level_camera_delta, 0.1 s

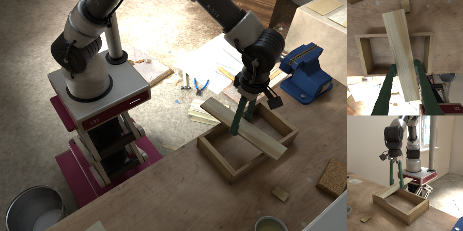R 193 644 483, 0 100 0, -71 0 -71, 52. Camera 761, 0 78 62, 100 0 0

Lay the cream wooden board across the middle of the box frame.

R525508509499514500491
